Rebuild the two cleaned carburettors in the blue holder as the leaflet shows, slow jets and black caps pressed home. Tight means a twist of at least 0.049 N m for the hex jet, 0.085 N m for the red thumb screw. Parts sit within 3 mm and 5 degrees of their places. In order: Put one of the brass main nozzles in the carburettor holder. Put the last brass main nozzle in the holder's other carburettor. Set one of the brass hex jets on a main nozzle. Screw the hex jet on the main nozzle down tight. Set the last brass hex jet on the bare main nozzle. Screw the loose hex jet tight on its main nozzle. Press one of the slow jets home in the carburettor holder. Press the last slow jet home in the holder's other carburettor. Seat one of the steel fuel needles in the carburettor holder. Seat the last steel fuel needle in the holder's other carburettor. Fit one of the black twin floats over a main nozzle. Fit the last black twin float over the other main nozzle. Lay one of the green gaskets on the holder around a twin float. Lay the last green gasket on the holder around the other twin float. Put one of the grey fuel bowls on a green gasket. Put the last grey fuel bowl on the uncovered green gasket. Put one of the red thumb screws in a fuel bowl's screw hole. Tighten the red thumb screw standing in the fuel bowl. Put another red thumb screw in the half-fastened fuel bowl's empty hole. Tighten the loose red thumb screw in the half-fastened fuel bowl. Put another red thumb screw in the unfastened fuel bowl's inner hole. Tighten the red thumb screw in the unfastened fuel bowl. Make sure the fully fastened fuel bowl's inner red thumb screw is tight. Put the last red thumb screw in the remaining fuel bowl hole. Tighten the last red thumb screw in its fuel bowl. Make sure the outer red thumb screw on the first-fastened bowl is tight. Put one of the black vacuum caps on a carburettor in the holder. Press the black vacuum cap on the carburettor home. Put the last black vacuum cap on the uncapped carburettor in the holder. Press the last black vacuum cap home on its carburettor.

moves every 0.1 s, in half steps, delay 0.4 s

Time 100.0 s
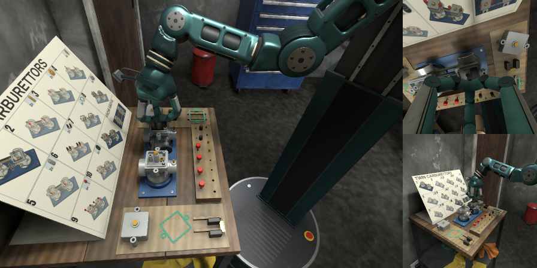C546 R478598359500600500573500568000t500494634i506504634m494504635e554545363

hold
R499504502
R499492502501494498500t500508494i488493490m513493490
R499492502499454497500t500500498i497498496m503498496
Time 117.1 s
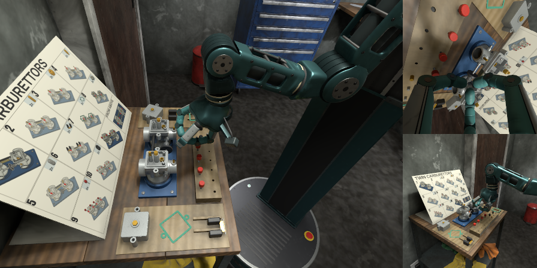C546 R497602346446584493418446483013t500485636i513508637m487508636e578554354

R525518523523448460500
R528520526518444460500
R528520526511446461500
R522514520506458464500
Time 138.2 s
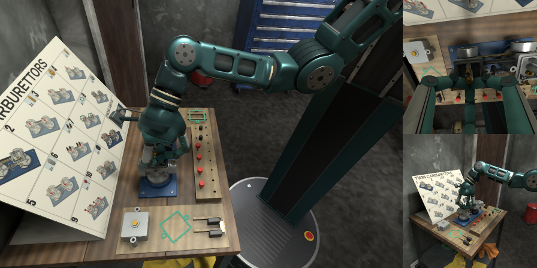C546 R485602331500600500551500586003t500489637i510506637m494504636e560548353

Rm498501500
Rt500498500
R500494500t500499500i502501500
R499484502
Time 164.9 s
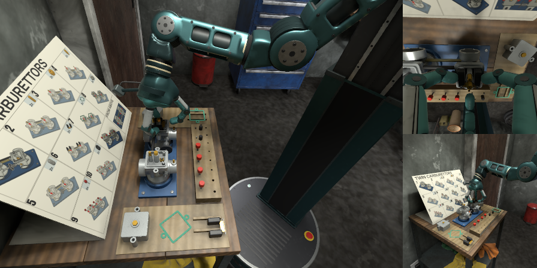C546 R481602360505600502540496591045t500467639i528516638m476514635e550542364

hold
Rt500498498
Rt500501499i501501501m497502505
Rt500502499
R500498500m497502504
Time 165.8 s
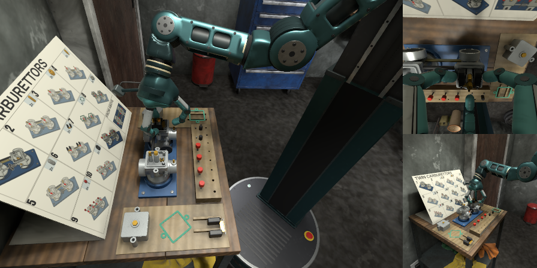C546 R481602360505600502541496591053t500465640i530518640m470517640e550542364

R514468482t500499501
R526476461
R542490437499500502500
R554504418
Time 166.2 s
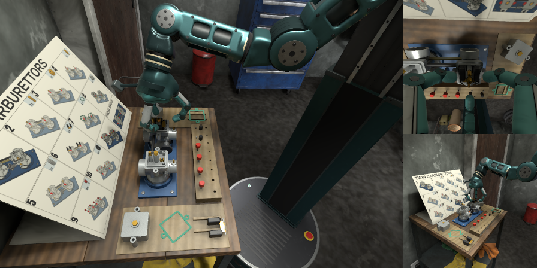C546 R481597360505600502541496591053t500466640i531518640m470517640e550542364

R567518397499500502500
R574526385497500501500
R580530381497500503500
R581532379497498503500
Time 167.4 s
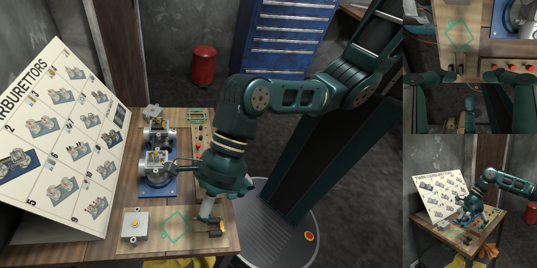C546 R516607305500600501540499592054t500465641i531518640m470517640e581555350

R502510501
R499504502499500502500
hold
hold
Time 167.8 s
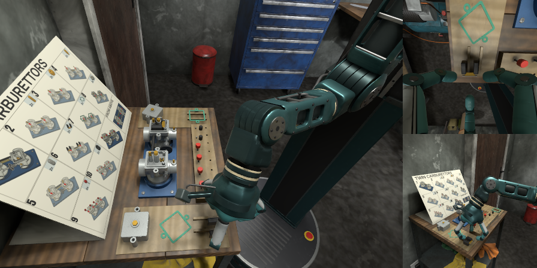C546 R521613298500600500540500592054t500465641i531518640m470517640e584555349

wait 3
R500518500
R500536500
R500544500
R500536500
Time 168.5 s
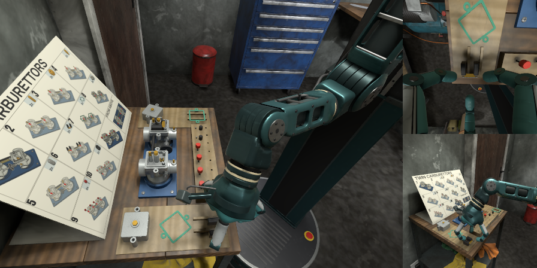C546 R521614298500600500540500592054t500465641i531518640m470517640e585555349

R500522500
hold
hold
hold
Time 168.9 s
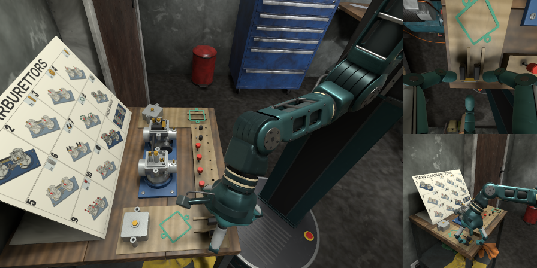C546 R521620298500600500540500592054t500465641i531518640m470517640e584555349

Rt500506496i496497496m504498496
hold
Ri496498497m504498497
Rt500499500i501500500m499500500
Rt500499502i498499500m501499500
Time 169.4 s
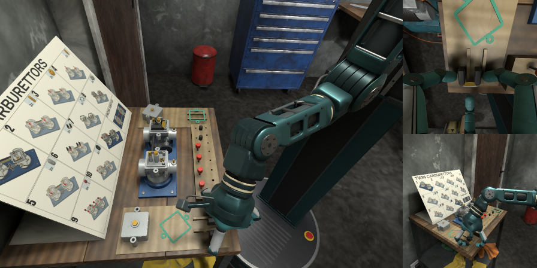C546 R521622298500600500540500592053t500465641i530518640m470517640e584555349

Ri497498499m502499499
R500492500t500502499i496498498m503498498
R500476500t500503496i496498498m504498498
R491460507
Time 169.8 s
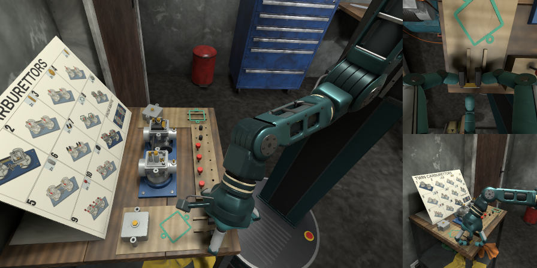C546 R521622298500600500540500592046t500468638i528516637m473515637e584555349

R477450519
R461442534
R445434547500502500500
R429430560
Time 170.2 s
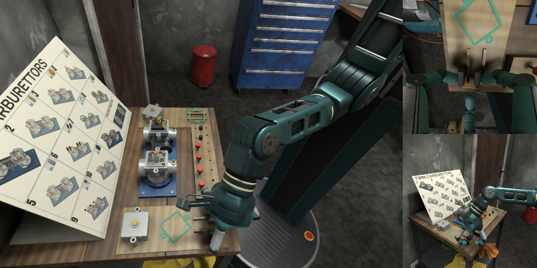C546 R521619298500600500540500592042t500468637i526515637m477514635e584555349

R418432571
R411434577
R409436578501502498500
R415446572
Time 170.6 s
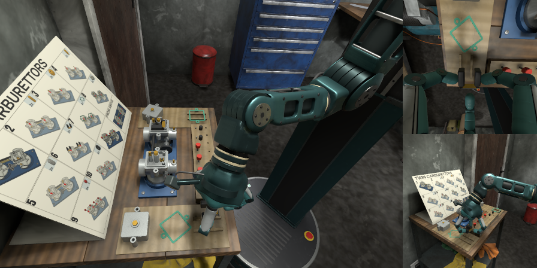C546 R512607306499600500541501591042t500468636i526515637m478513635e578554349

R428464562502502501500
R449484546
R463496533
R478504517
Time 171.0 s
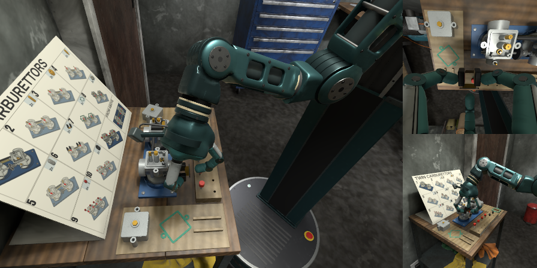C546 R494593321500600499541501591042t500468636i526515637m478513635e563549351

R491510507
R497512501
hold
hold
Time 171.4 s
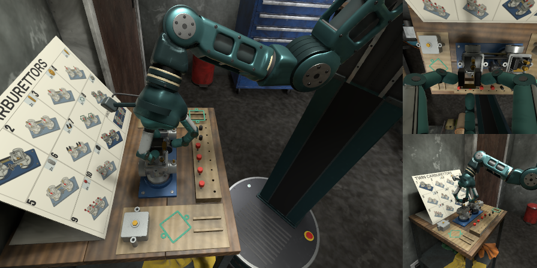C546 R484590330500600500542500591042t500468636i526515637m478513635e556546353

Rt500502500i497497498
hold
hold
hold
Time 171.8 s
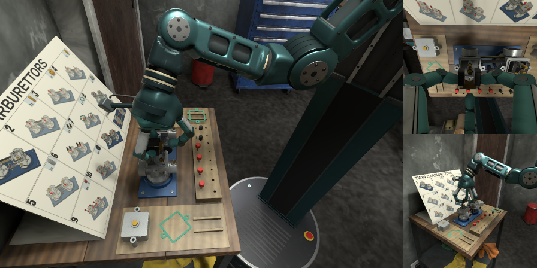C546 R483592331500600500542500591042t500468636i526515637m478513635e556546353

hold
R499514502501500509500
R499530502502500516500
R501544503501498513500
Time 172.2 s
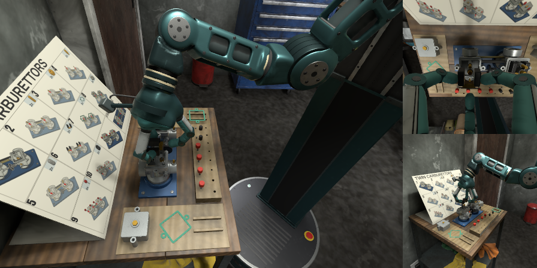C546 R483592331499600500542500591041t500468637i526515636m478513635e556546353

R500546500
R500538500
R498526499t500503499i497497498
R500512500i497497498
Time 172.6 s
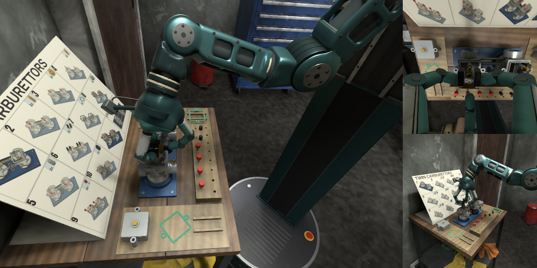C546 R483596331493600501542502591041t500468637i526515636m478513635e560548353

Ri497497498
Ri497497498
Ri498497498
Ri498497498
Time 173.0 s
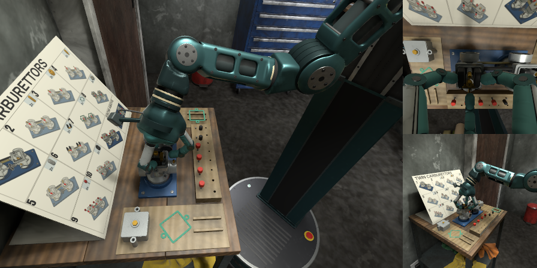C546 R483603331492600501541503591041t500468637i526515636m478513635e561549353

Ri498497498
Ri497497498
Ri497497499
Ri497497499
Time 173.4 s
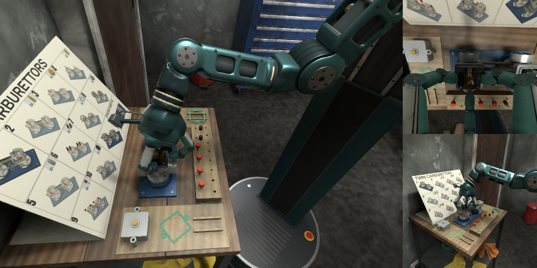C546 R483603331492600501541503591041t500468637i526515636m478513635e561549353

Ri497497499
Rt500502499i498497499
Rt500501500i499499500
Rt500500501i501500500
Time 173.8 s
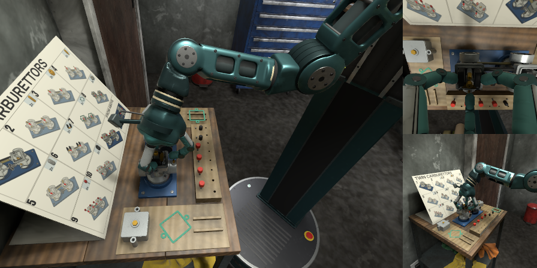C546 R483603331492600501541503591041t500468637i526515636m478513635e561549353

Rt500499501i501501500m499501500
Rt500498503i502501501m498501500
Rt500497504i502501502m497502500
Rt500497504i502501502
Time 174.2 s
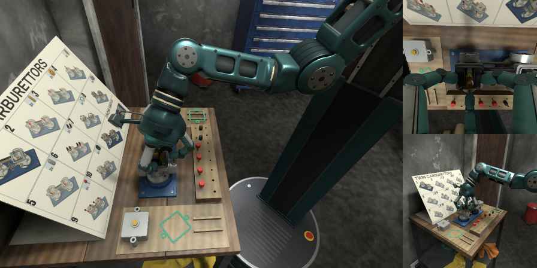C546 R483603331492600501541503591042t500468638i526515636m478513635e561549353

Rt500495503
Rt500497501
Rt500494502
Rt500500499i501501501m497502504
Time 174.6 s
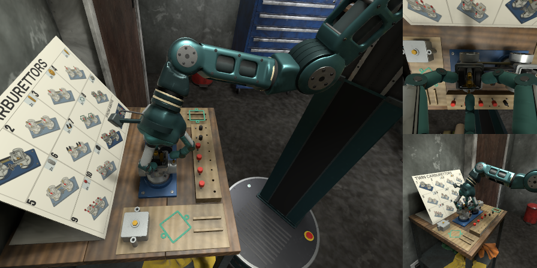C546 R483603331491600501541503591046t500467640i528516638m475514635e561549353

Rt500502498m496502504
R500498500t500503497
R500488500t500501499m498501502
R500476500
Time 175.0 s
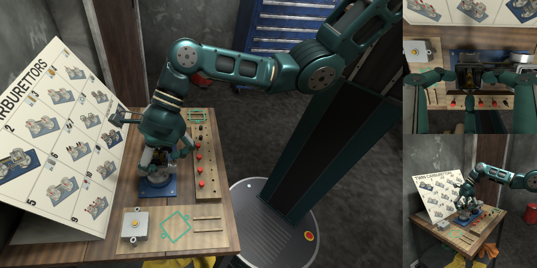C546 R483603331492600501541503591050t500463642i529517639m474515636e561549353

R500460500
R500450500
R500454500
R500466500
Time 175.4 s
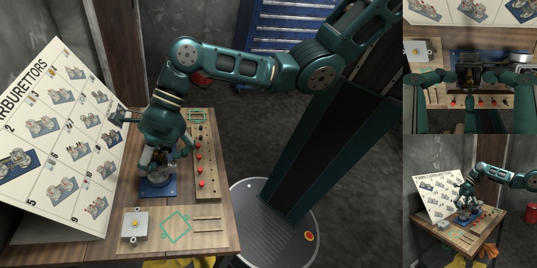C546 R483601331491600501541503591052t500465640i530517639m470517639e561549353

R500482500
hold
hold
Ri501500501m499500501
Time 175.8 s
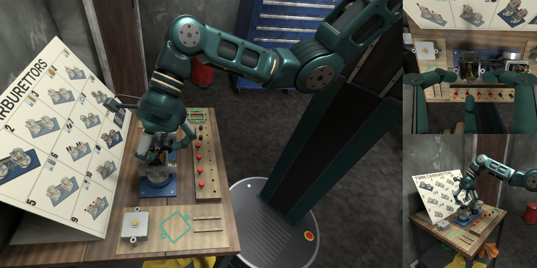C546 R483592331491600501541503591052t500465640i530517639m470517640e560548353

Rt500494505i506503505m494503505
Rt500479512i519511512m481511512
Rt500466513i532518513m468518513
Rt500460507i531518508m469518508
Rt500472501i525514501m476514501
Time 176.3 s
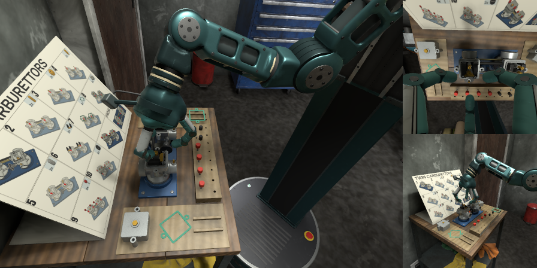C546 R483591331492600501541503591056t500464641i531518641m469518641e559548353

Rm487507498
Rt500495499
Rt500497499
hold
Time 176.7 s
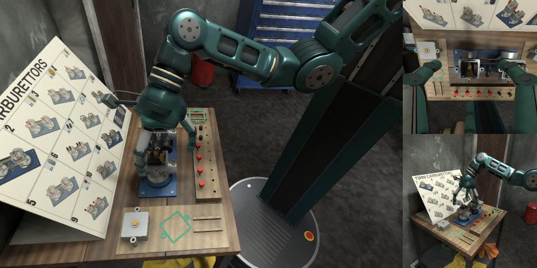C546 R483591331492600501541503591139t500421654i567539654m433539654e559548353

R500498500t500506500i498499500m502499500
R500490500t500514500i493496500m507496500
R501482498500502500500i490494500m510494500
R505482483497506501500t500509500i491495500m510494500
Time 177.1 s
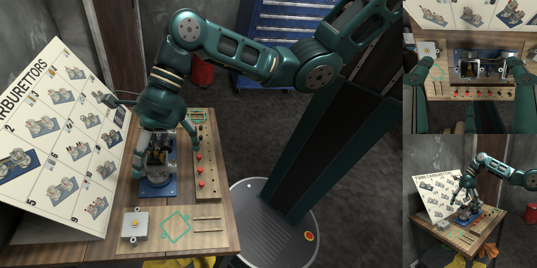C546 R483591331492600501541503591148t500415652i573542653m427542653e559548353

R509490462492512503500t500505500i491495500m509495500
R514502439489520506500t500504500i491495500m510495500
R519514421484526507500t500505500i491495500m510494500
R523526404482532508500t500506500i491495500m510495500
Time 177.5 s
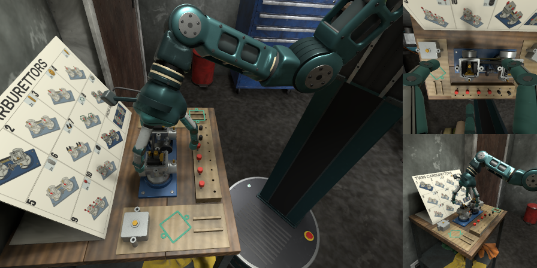C546 R483588330491600500542503590127t500429653i563536653m438536653e559548352

R524538396477534508500t500507500i491495500m510494500
R523548404480530507500t500508500i491495500m510494500
R519556421483524506500t500508500i490494500m510494500
R511560444487518506500t500508500i490494500m504498500
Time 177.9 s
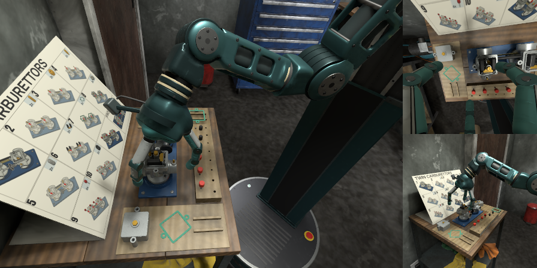C546 R486591314487599492557514581105t500436653i552530653m449529653e567551349

R509562462490514503500t500508500i496498500m505497500
R506558481t500508500i496498500
R502548494497502501500t500500499i498499499m502499499
R500534500t500503499i492495498m507496498
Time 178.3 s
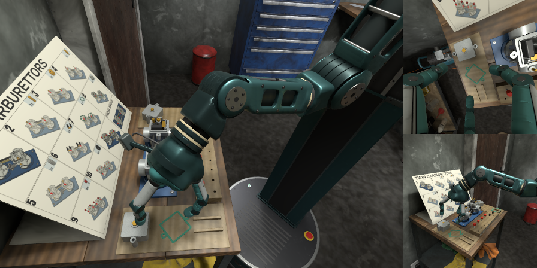C546 R490601297480597484570526567082t500446653i541524653m460523653e574553346

R499524502t500503500i499499500m501499500
R500512500t500505500
Rt500505501
Rt500502500i497498500m503498500
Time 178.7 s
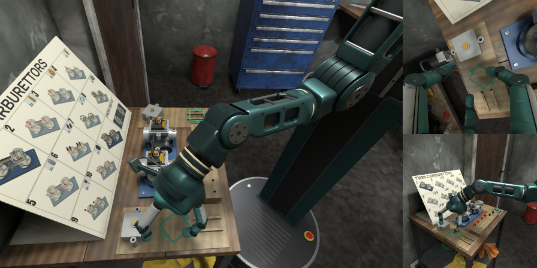C546 R491612295479596482572527564072t500451652i536521652m464521652e574553346

R500500500t500502500i501500500m499500500
hold
hold
hold
R500514500
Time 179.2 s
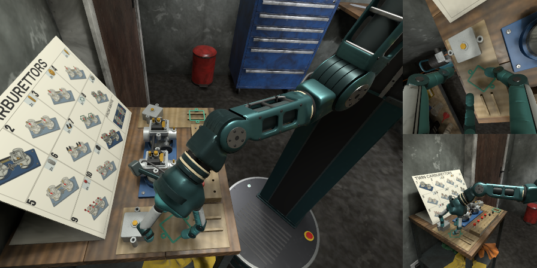C546 R491613295479596482572528564066t500457652i535520653m465520652e574553345

R500528500
R499534502
R497528501
hold
R500506500
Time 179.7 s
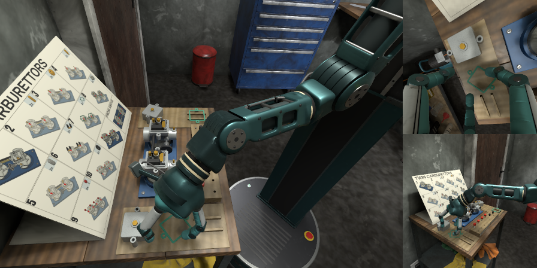C546 R491616295479596482572528564068t500458652i537521653m464521652e574553345

hold
hold
Rt500503500i498499500m502499500
Rt500508500i493496500m507496500
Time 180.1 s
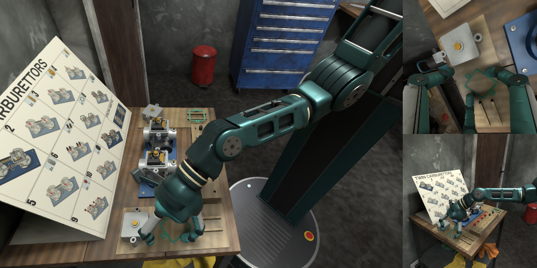C546 R490619295479596482572528564068t500458652i537521652m464521652e573552345

Rt500501500i497499500m502499500
Rt500504499i493496499m507496499
Rt500504499i493496499m507496499
Rt500505499
Rt500503500
